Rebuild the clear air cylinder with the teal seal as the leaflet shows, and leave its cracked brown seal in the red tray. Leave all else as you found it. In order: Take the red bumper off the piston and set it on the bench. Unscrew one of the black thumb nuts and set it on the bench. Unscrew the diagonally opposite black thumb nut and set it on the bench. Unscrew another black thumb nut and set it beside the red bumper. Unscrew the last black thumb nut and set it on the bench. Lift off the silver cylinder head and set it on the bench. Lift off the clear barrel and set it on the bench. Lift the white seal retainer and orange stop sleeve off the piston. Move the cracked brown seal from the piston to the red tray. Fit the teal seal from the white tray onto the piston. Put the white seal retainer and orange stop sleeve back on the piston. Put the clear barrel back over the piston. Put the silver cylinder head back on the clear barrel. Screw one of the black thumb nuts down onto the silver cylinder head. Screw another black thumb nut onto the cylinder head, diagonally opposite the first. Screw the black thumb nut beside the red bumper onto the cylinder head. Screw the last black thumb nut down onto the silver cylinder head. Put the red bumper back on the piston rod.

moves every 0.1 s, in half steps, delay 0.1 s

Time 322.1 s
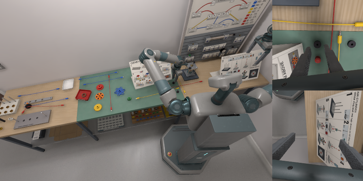C555 R722717469500600500497500600128e761682401 L573787475500600500534500406038e502680449

L498564498e496564524
L498556498e494560519
L498536498
hold
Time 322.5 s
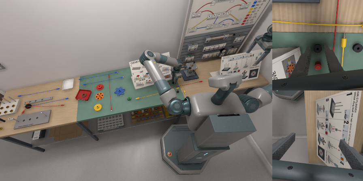C555 R722717469500600500497500600128e761682401 L573797476500600499534500406038e502688453

L500504498
hold
L498500498
L498500498500500500462
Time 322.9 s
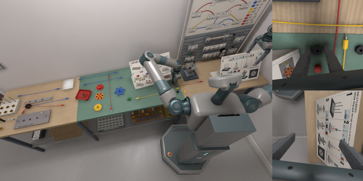C555 R722717469500600500497500600128e761682401 L573799476500600500534500406038e502690453

hold
hold
hold
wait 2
L498474500
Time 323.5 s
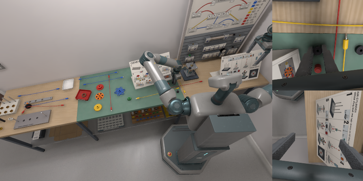C555 R722717469500600500497500600128e761682401 L573800475500600500534500406025e502690453

L502446500500494500500
L521412508502466500500
L542392514500432500500e536432491
L567382523500398500500e562418494
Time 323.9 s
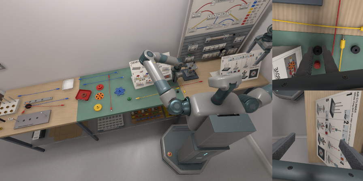C555 R721717469500600500497500600128e761682401 L576788477500600500549500413025e504683451

L582380528500376500500e582412495
L590382531500364500500e595414494
L594386532502360500500e604414489
L598396533502358500500e612422487
